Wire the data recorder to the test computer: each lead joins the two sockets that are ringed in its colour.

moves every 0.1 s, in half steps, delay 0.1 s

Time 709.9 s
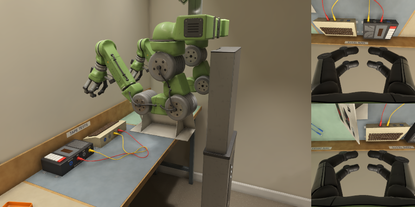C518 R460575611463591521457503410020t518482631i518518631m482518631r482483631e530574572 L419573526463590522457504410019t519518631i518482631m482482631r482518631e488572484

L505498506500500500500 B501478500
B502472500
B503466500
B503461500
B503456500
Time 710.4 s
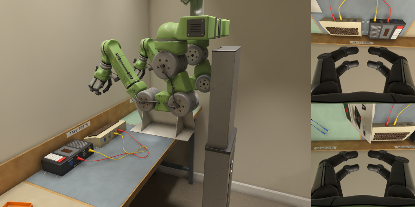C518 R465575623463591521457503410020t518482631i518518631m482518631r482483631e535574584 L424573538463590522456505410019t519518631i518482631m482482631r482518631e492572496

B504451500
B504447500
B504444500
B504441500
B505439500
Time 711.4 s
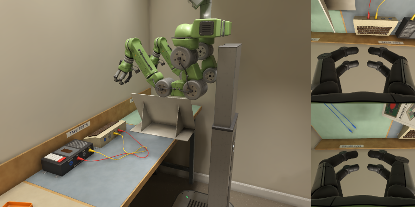C518 R487575681463591521457503410020t518482631i518518631m482518631r482483631e557574641 L446573596463590522457504410019t519518631i518482631m482482631r482518631e514572554

B505438500
B505440500
B504443500
B504446500
B504451500
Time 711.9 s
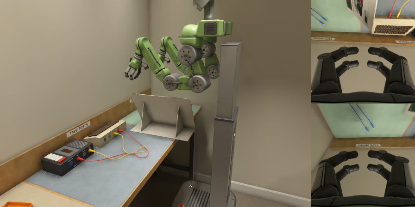C518 R499575713463591520457503410020t518482631i518518631m482518631r482483631e569574673 L458573628463590522457504410019t519518631i518482631m482482631r482518631e526572585

B503455500
B503459500
B503465500
B502471500
B501477500
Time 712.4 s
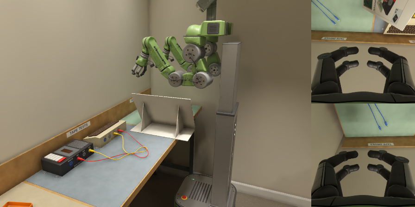C518 R508575737463591520457503410020t518482631i518518631m482518631r482483631e578574698 L467573652463590522457504410019t519518631i518482631m482482631r482518631e536572610

B501483501
B501489501
hold
hold
hold
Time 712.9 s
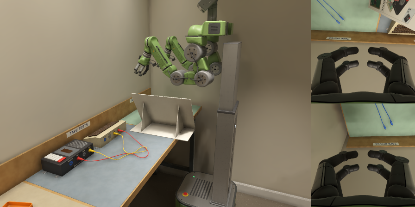C518 R510575742463591520457503410020t518482631i518518631m482518631r482483631e580574702 L469573657463590522457504410019t519518631i518482631m482482631r482518631e538572615

hold
hold
hold
R496514495500496497500 L504518502503492497500
R488532486500492494500 L503540497507482496500
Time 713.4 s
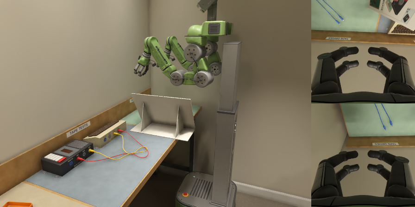C518 R510575742463591521457503410020t518482631i518518631m482518631r482483631e580574702 L469573657463590522457504410019t519518631i518482631m482482631r482518631e538572615

R476554476501486489500 L500566494512470492500
R465570466501482486500e490514498 L501584492516462491500e515566490
R461582462500480484500 L502596493518458490500
R463584461500478484500e493514495 L503596495518456490500e530560482
R461586462500476484500 L503590495518458490500
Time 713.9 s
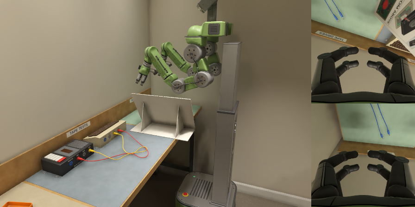C518 R501593734472595515472507404020t518482631i518518631m482518631r482483631e577579700 L469595656463590522489519402019t519518631i518482631m482482631r482518631e542591612

R463588463500476484500 L505582496516462491500
R461588465498478486500 L503562497512470492500
R460588463497478484500 L502540499507480496500
R461586462495476486500 L502520499503490497500
R461586462495476486500 L502504499502498499500
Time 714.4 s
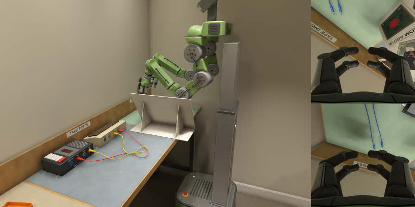C518 R490618724485598509495508400020t518482631i518518631m482518631r482483631e568585699 L469612655463590521517529406019t519518631i518482631m482482631r482518631e547600609

R461588465497476487500
R464588468495476488500
R469588479494478490500
R472586490495482491500
R480570499495486494500 L503500500
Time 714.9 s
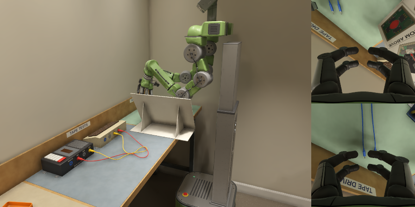C518 R481640717496600503516503401020t518482631i518518631m482518631r482483631e559588699 L469612655463591522517530406019t519518631i518482631m482482631r482518631e546599609

R490546504497490497500
R498522504
hold
hold
hold
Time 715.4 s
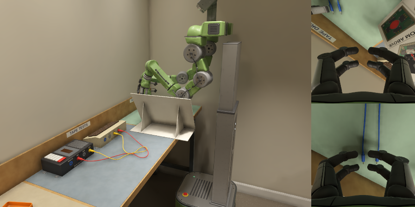C518 R478651717500600500523500403020t518482631i518518631m482518631r482483631e554589700 L469612655464591522517530406019t519518631i518482631m482482631r482518631e547600609

hold
hold
R498522501
R497544500
R497548500497500500500
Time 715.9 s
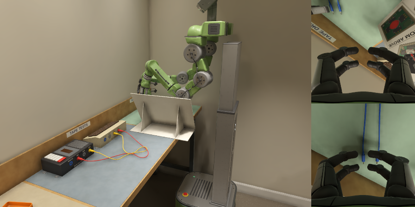C518 R478655717500600500523500403020t518482631i518518631m482518631r482483631e554590700 L469612655464591522517530406019t519518631i518482631m482482631r482518631e547600609

R500544500
R500538500
R503532500
R503516500
R504506499
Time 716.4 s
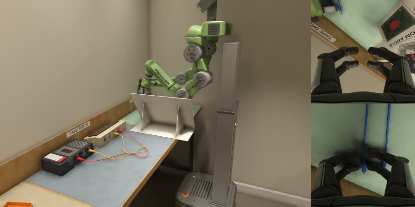C518 R477665717500600499523499403019t518483630i518518630m482517630r482483630e552591701 L469612655464591522517530406019t519518631i518482631m482482631r482518631e547599609

Rt500505500i500495500m500495500r500504500
hold
Rr500504500
R504506499t500503501i500496501m500496501r500504501
Ri500496501m500496501r500504501
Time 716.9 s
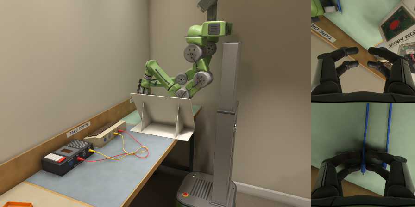C518 R477665717499600499523499403010t518487630i518513630m482513630r482486630e552591701 L469612655464591522517530406019t519518631i518482631m482482631r482518631e546600609

Rt500502501i500496501m500501501r500499501
Rt500503500i500495500m500501500
Rt500504500i500495500
Ri500496500
Rt500503501i500496501
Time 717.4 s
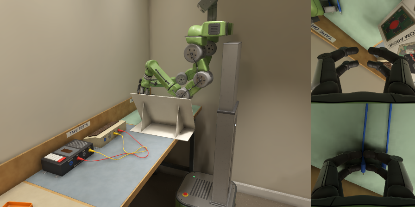C518 R477665717499600499523500403000t518492630i518508630m482513630r482487630e552591701 L469612655464591522517530406019t519518631i518482631m482482631r482518631e546600609

Rt500503500i500495500
Rt500504500i500495500
Rt500503498i500494497m500494497r500506497
Rt500510492i500483488m500482489r500518489
Rt500517486i500474478m500474480r500527480
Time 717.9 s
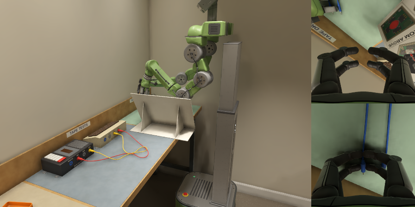C518 R477665717500600499523499403000t518493630i518507630m482511629r482488629e552591701 L469612655464591522517530406019t519518631i518482631m482482631r482518631e546600609

Rt500518486i500472476m500473479r500528479
Rr500527480
R504504499i500474479
hold
hold
R504480499 L504498510499500498500
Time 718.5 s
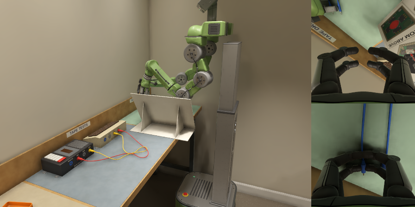C518 R477665717499600499523499403000t518495628i518504628m482510628r482490628e552591701 L469612655464591522517530406019t519518631i518482631m482482631r482518631e547600609

R506456500t501517487 L507500523497500497500
R514430507501502502500t501518486i500473477m500473480 L511510540498500494500
R529420515501504502500 L515522553495500491500
R549420526503506503500 L516526558494500490500
R567426534505510506500 L515528553492500488500
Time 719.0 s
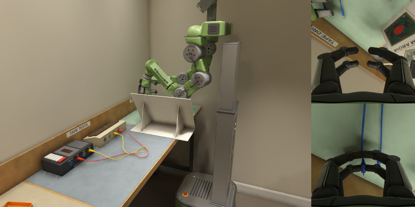C518 R481650719498600500521501402000t518494629i518505629m482510628r482490628e559590701 L471616665469593518519525405019t519518631i518482631m482482631r482518631e543598614

R577432539505512506500 L513532552494500487500
R578436541505512506500 L513534555495500488500
R578438541505510506500e560504498 L513538558494500490500
R579438542504512507500e557500498 L513540558492500488500
R578436544504512507500e551492498 L513540558494500487500
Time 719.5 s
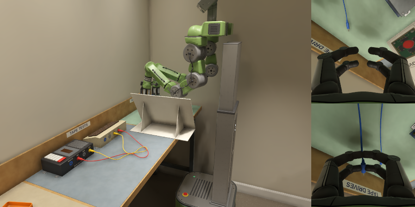C518 R499634729491599505512506401000t518494629i518505629m482510628r482490628e575592700 L475624678478597512522517404019t519518631i518482631m482482631r482518631e538597622

R577436542504512505500e547488496 L514538559495500488500
R578438541504512505500 L516540558495500488500
R578438541504510507500 L515540556495500488500
R574440536504510507500 L511536549496500490500
R564448531504510505500e530476492 L509534540496502490500
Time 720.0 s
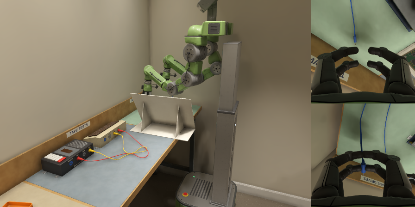C518 R521615741483598511500511401000t518494629i518505629m482510628r482490628e591588697 L479637696491600504523506403019t519518631i518482631m482482631r482518631e532593636

R542464521503506503500e519478494 L508542533495502491500
R523480512501504502500e512484495 L508548527496500493500
Re503494500 L507550520499500493500e494500511
L505542512499500496500
L503522503
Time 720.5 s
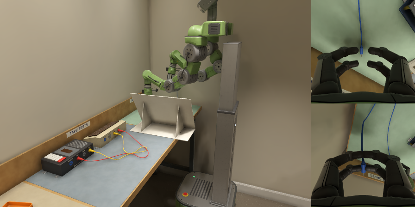C518 R529609746482597513495512401000t518494629i518505629m482510628r482490628e594585696 L481649704499600500523500403019t519518631i518482631m482482631r482518631e528591643

L502506499502500499500
R505498496
L502498496
hold
hold
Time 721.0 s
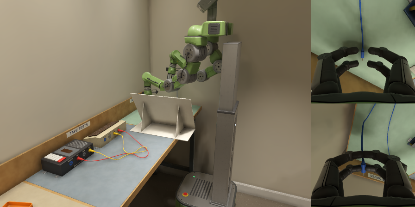C518 R529609746482598513495512401000t518494629i518505629m482510628r482490628e594585696 L481651704500600500523500403019t519518631i518482631m482482631r482518631e528591643

L500498497
L500498494
hold
hold
hold
L502522499
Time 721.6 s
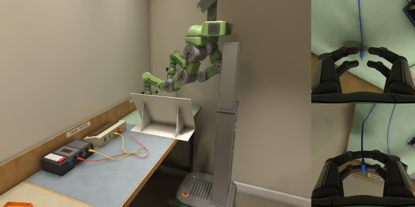C518 R529609746482598513495512401000t518494629i518505629m482510628r482490628e594585696 L481651704500600500523500403019t519518631i518482631m482482631r482518631e528591642

L500544500
L499550498
L499544498
L500538497
L503530497
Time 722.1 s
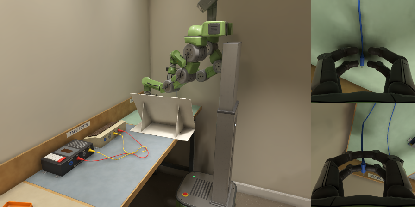C518 R529609746482598513495512401000t518494629i518505629m482510628r482490628e594585696 L481663704500600500523500403019t519518631i518482631m482482631r482518631e528593643

L503516497
hold
Li500499500m500499500
Lt500497500i500502500m500503500r500498500
Lt500495500i500505500m500505500r500495500
L502506496
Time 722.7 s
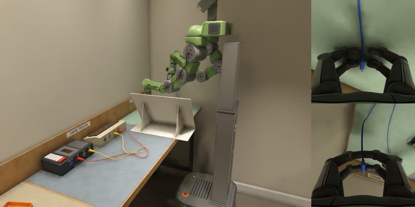C518 R529609746482598513495512401000t518494629i518505629m482510628r482490628e594585696 L481665704500600500523500403018t519517630i518483630m482483630r482517630e528593643

Lt500497501i500504501m500505501r500496501
Lt500497501i500504501m500504501r500496501
Li500504501m500499501r500500501
Lt500497500i500505500m500499500r500501500
Lt500496500i500505500
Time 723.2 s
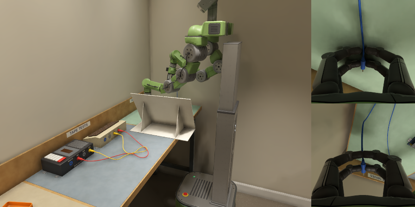C518 R530609746482597513495512401000t518494629i518505629m482510628r482490628e594585696 L481664705500600500523501403005t519511631i518490631m482487631r482513631e528593643

Li500505500
Lt500497500i500505500
Lt500496500i500505500
L503506495498500501500i500505500
Lt500497498i500506496m500506497r500494497
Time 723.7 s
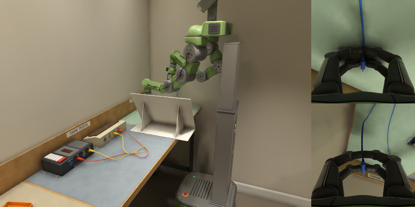C518 R529609746482598513495512401000t518494629i518505629m482510628r482490628e594585696 L481664705500600501523501403000t519508631i518493631m482487631r482514630e528593643

Lt500489492i500518487m500518489r500482489
Lt500483486i500527477m500527480r500473481
Lt500481485i500529475m500528478r500473479
Li500528476m500527479
hold
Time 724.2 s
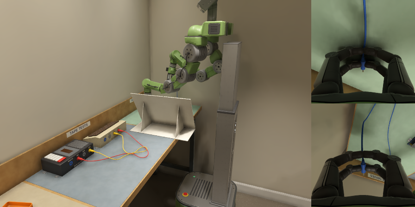C518 R529609746482598513495512401000t518494629i518505629m482510628r482490628e594585696 L481665705500600500523500403000t519507629i518494630m482490629r482511629e528593643

hold
hold
hold
Lt499482486
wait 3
R499498498 L502500496
R497492500 L502482496
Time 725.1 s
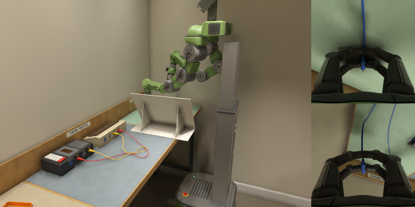C518 R529609746482598513495512401000t518494629i518505629m482510628r482490628e594585696 L481665704500600500523500403000t518506629i518494629m482490629r482511629e528593643

R494482500501502502500 L502458496
R493470501503504503500 L502426496501500504500
R489462502502506506500 L503406495501502504500r500473480
R483454504505510509500e479496516 L501396492502504509500
R478450506506514513500e479498513 L498394489503506516500e502490499
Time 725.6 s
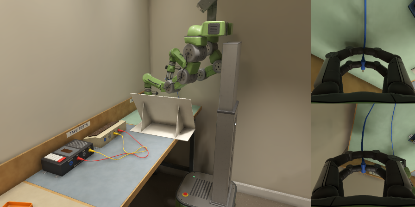C518 R527604747480597514492513401000t518494629i518505629m482510628r482490628e593582697 L481651704497600501523501403000t518507630i518494630m482490629r482511629e529592642

R475448508508516515500 L497394487503508519500
R474446510508516515500 L495394486503508519500
R473444508506516516500e473494515 L497394484503508519500
R474444507506516516500e472496517 L497396484503506519500e503482500
R474444507506516516500 L495396486501506520500
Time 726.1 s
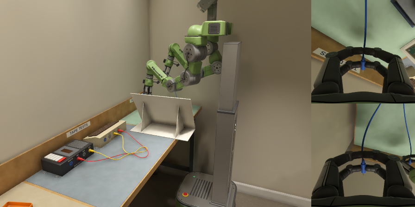C518 R520589750471593523476517404000t518494629i518505629m482510628r482490628e587580701 L479623701481598506515509402000t518507630i518494630m482490629r482511629e533589639

R474446507504514517500 L494396484501508520500
R474446507504514517500 L493394480501508520500
R474446507506516519500e474494512 L492398473501508520500
R476446505504516520500 L486402462501508520500
R478450506504516520500e472500514 L479408452500506521500
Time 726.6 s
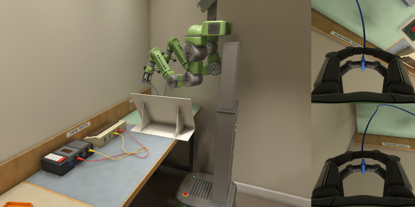C518 R512575753461586533460516410000t518494629i518505629m482510628r482490628e581577704 L477595696464593511506514401000t518507630i518494630m482490629r482511629e535582638

R480456504503512516500 L473420441500504518500
R483462504502508511500 L468428433501504513500
R487468503502506509500 L461438422501504510500
R490472501502506509500 L459448416501502510500
R490472501502506509500 L459458414499502511500
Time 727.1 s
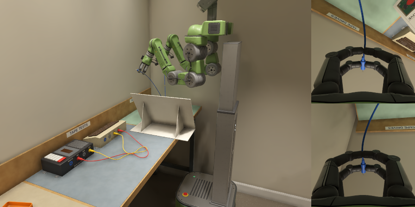C518 R506563755453579539449512415000t518494629i518505629m482510628r482490628e574575707 L467572678451586514498516401000t518507630i518494630m482490629r482511629e533575629

R490474501502506509500 L459462411499502511500
R493476501501506510500 L458464409501502510500
R493478501501506510500 L456464411501502510500
R493478501502506509500 L458466412498502510500
R493478501502506509500 L458464412498502510500
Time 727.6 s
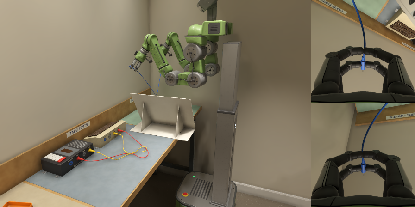C518 R503556756449574543443508418000t518494629i518505629m482510628r482490628e572573707 L455562654443580516494516401000t518507630i518494630m482490629r482511629e528574619

R494478502502506509500 L456464411501502510500
R494476502501506510500 L456464411501502510500
R493478501499504508500 L458464412499502511500
R493480501501504507500 L459464414499502511500
R496480501501504507500 L464468422501502510500
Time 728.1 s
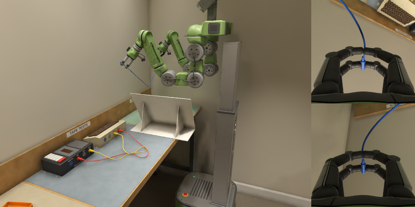C518 R500551757446570546438504421000t518494630i518505629m482510628r482490628e569572708 L442552631436575518490515402000t518507630i518494630m482490629r482511629e519571609

R496484501501504507500 L470474436499502508500
R498488501 L480480456
R501492502500502503500 L490488474500500503500
L498494489
hold
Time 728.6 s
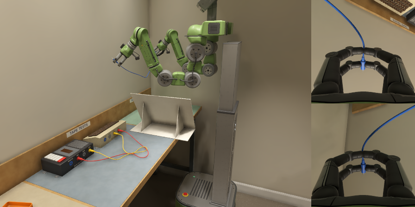C518 R499547757444568548436501423000t518494630i518505629m482510628r482490628e568571709 L435547618433572519488515402000t518507630i518494630m482490629r482511629e514570603

hold
hold
hold
hold
L504498502
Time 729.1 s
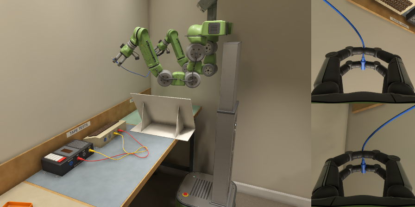C518 R499547757444568548436501423000t518494630i518505629m482510628r482490628e568571709 L435547618433572519488515402000t518507630i518494630m482490629r482511629e514570603

R504498499
L504500502
hold
hold
hold
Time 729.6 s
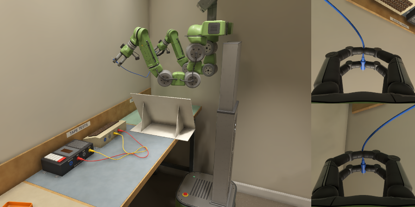C518 R499547757444568548436501423000t518494630i518505629m482510628r482490628e569571708 L435547618433572519488515402000t518506630i518494630m482490629r482511629e514570604

hold
hold
hold
hold
hold
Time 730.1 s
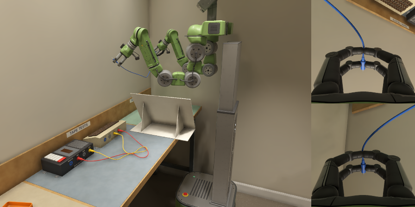C518 R499547757444568548436501423000t518494630i518505629m482510628r482490628e569571708 L435547618433572519488515402000t518506630i518494630m482490629r482511629e514570603

hold
hold
hold
B500502500
B499506500
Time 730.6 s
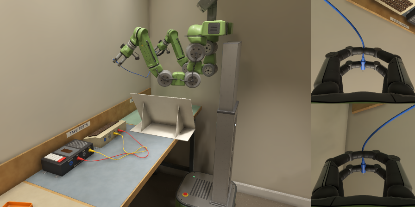C518 R499547757444568548436501423000t518494630i518505629m482510628r482490628e568571708 L435547618433572519488515402000t518506630i518494630m482490629r482511629e514570603

L503498497 B498511500
B497516500
B497521500
B496526500
B496530500
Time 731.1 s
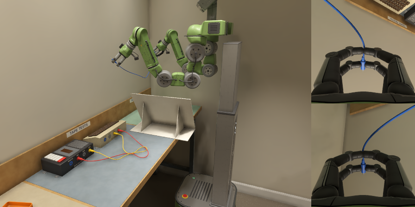C518 R498547751444568548436501423000t518494630i518505629m482510628r482490628e567571702 L434547612433572519488514402000t518506630i518494630m482490629r482511629e512570597

B495535500
B494539500
B493543500
B493547500
B492551500
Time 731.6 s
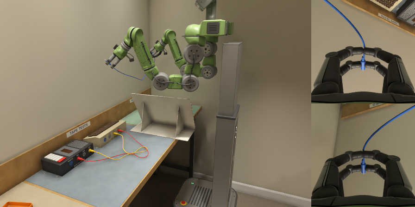C518 R492548732444568548436501423000t518494630i518505629m482510628r482490628e561571683 L428547593433572519488515402000t518506630i518494630m482490629r482511629e507570578

B491553501
B491556501
B491559500
B491561500
B491563500
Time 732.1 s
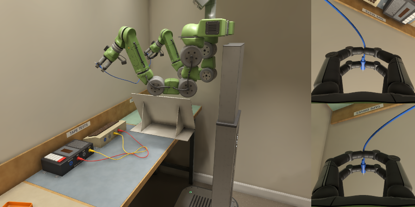C518 R482547700444568548436501423000t518494630i518505629m482510628r482490628e551571647 L419547560433572519488515402000t518506630i518494630m482490629r482511629e496570542

B490564500
B490564500
B490565500
B490565500
B490565500
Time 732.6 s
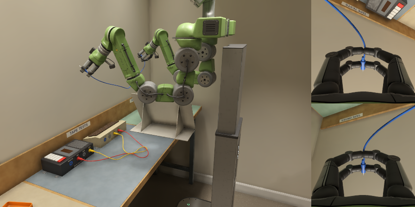C518 R472547665444568548436501423000t518494630i518505629m482510628r482490628e541571613 L409547526433572519488515402000t518506630i518494630m482490629r482511629e486570508

B490564501
B490563501
B490562500
B491560500
B491558500
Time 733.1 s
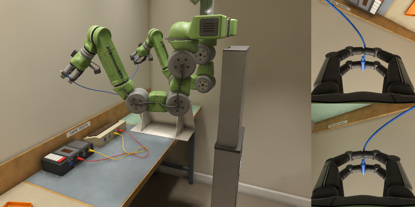C518 R462547631444568548436502423000t518494630i518505629m482510628r482490628e531571580 L399547492433572519488515402000t518506630i518494630m482490629r482511629e477570475

B492555500
B492552500
B493548500
Li500529475 B493544500
B494541500
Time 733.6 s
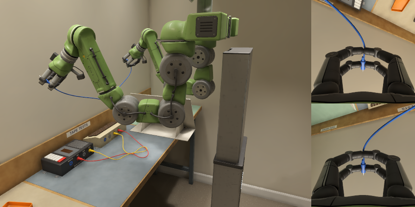C518 R455547606444568548436502423000t518494630i518505629m482510628r482490628e525571558 L391547466433572519488515402000t518506630i518494630m482490629r482511629e470570453

B494537500
B495533500
B495528500
B496523500
B497518500
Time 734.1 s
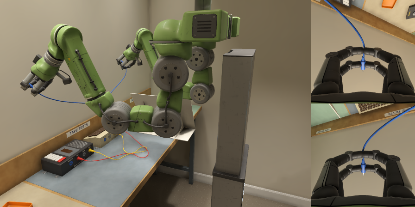C518 R449547586444568548436502423000t518494630i518505629m482510628r482490628e519571537 L386547446433572519488515402000t518507630i518494630m482490629r482511629e465570431

B498514500
B499508500
B500503500
hold
hold
